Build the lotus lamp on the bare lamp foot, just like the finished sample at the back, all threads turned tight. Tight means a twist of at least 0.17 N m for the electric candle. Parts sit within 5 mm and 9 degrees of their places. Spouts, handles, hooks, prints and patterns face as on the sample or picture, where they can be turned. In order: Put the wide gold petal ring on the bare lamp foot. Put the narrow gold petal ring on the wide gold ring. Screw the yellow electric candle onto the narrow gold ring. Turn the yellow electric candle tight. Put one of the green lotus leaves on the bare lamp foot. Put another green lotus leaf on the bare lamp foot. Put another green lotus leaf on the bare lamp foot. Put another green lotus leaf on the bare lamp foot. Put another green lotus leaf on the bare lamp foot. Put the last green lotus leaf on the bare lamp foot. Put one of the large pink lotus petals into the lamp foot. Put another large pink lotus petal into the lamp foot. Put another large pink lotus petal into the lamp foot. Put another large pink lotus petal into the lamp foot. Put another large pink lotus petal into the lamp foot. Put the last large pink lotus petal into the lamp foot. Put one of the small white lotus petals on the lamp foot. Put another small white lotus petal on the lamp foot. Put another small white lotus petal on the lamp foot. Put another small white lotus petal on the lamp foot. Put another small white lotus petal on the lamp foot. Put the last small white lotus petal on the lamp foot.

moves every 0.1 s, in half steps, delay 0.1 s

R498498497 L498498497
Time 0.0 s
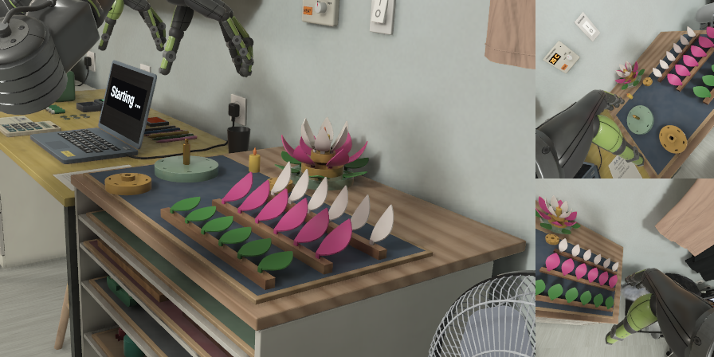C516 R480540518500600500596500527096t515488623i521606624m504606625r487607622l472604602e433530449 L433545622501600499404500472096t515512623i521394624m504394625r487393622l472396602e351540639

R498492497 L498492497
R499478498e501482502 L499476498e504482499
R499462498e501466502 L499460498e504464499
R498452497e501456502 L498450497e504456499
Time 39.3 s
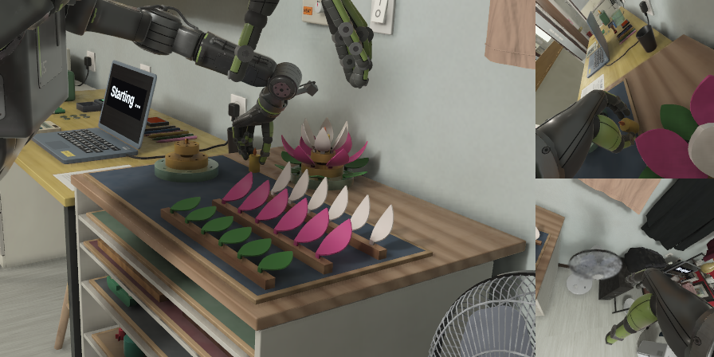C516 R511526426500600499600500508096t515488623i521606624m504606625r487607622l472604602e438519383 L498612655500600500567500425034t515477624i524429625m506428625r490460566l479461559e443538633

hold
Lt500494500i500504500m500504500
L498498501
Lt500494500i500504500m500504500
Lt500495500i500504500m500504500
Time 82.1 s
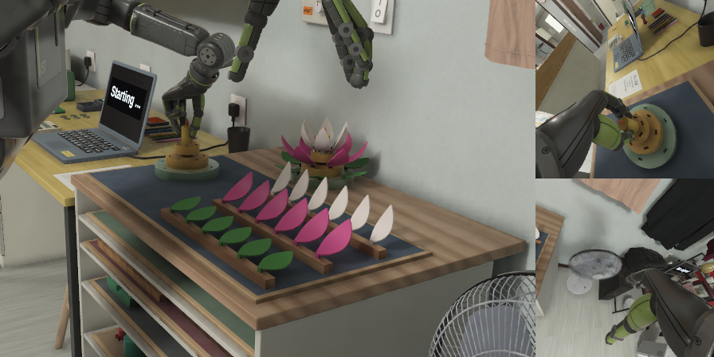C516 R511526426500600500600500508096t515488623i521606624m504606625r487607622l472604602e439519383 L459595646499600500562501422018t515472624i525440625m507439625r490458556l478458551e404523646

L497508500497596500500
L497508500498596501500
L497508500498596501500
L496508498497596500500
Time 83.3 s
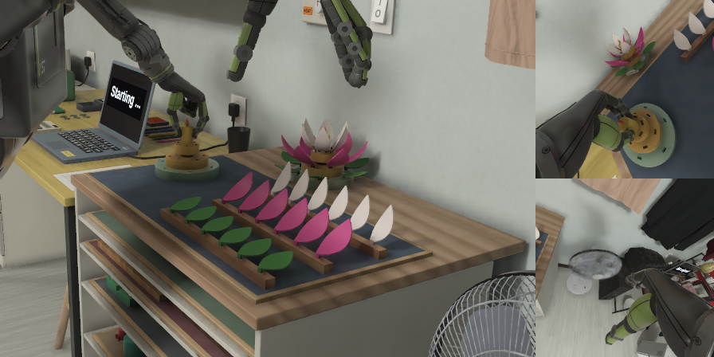C516 R511526426500600499600500508096t515488623i521606624m504606625r487607622l472604602e438519383 L459595646499600500404499473018t515472624i525439625m507439625r490458556l478458551e381494639

hold
hold
L497502500t503479493i497511496m499510496r500499500
L496506501498498501500t501493498i499504499m500504499
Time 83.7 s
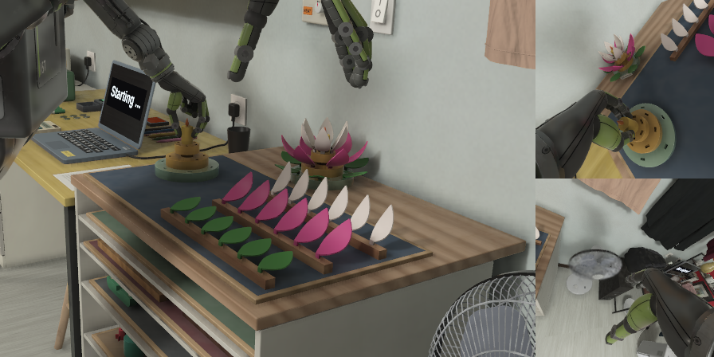C516 R511526426500600499600500508096t515488623i521606624m504606625r487607622l472604602e439519383 L459595646499600500402499481018t515472624i525440625m507439624r490458556l478458551e384492639

L494508499500496500500t500501500i500499500m500499500r500501500
L494506499501490502500t500503500i500497500m500497500r500501500
L494506499500476503500t500505500i500495500m500495500
L494504499498456501500t500508500i500489500m500490500r500500503l500502504
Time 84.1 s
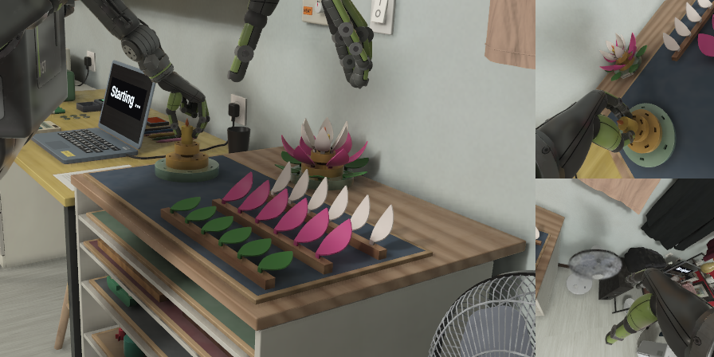C516 R511526426500600500600500508096t515488623i521606624m504606625r487607622l472604602e438519383 L459596646499600500403499477022t515474624i525437625m506437625r490458556l478458551e382493639

L497498500500428500500t500505500i499489500m500489500r500501504l500501503
L500492500502404499500t500502500i499493500m500494500r500501507l501502505
L502492499503394500500i499499500m500499500
L502494499503394500500r500500502l500500502
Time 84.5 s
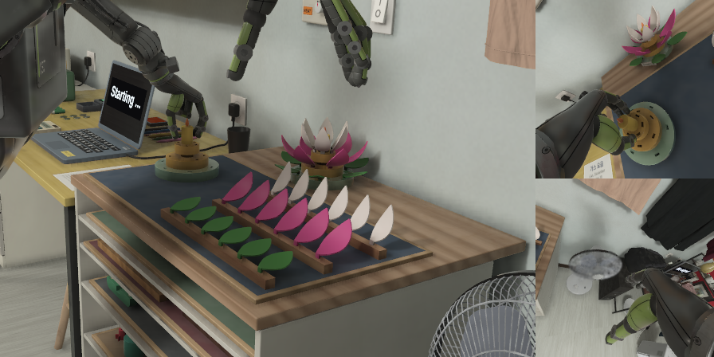C516 R511526426500600499600500508096t515488623i521606624m504606625r487607622l472604602e439519383 L458596646500600499434499425039t515480624i524425625m506426625r491460562l478460555e380507642

L499496498503394500500i500502500r500500502l500500502
L499498498501392502500i500501500
L500498500500392503500r500500502l500500502
L499500498500394503500r500500502l500500502
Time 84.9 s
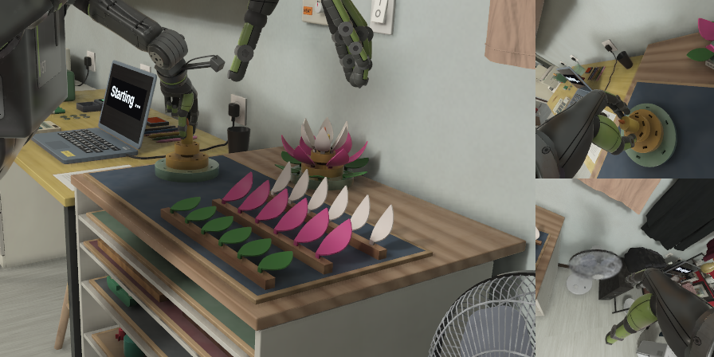C516 R511526426500600499600500508096t515488623i521606624m504606625r487607622l472604602e439519383 L459595646501600500510499400038t515480624i524427625m506427625r491460564l478461558e396518646

L499500498501394502500
L499498498501396502500
L499498498500418503500
L499498498500444503500
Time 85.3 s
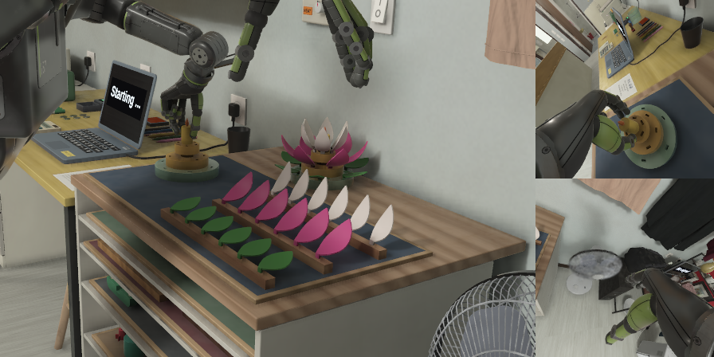C516 R512526426500600499600500508096t515488623i521606624m504606625r487607622l472604602e439519383 L458595646500600500572500431038t515480624i524427625m506427625r491460566l478461559e407524646

L499498498500472500500
hold
hold
L497500500500500500500
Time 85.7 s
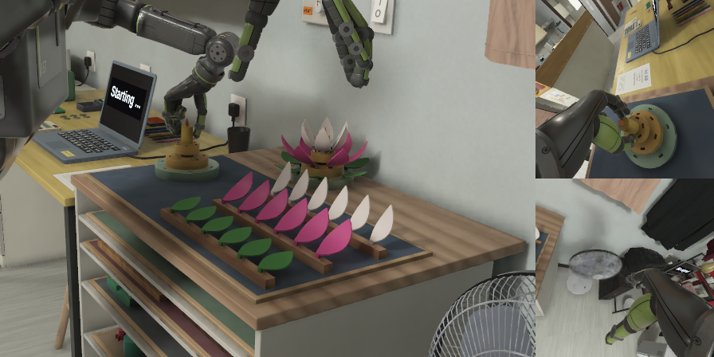C516 R512526426500600499600500508096t515488623i521606624m504606625r487607622l472604602e438519383 L459595646499600500587500451038t515480624i524427625m506427625r491460566l478461559e410526646

Lt500496500i500504500m500504500
hold
Li500505500m500504500
Lt500497500i500504500m500504500
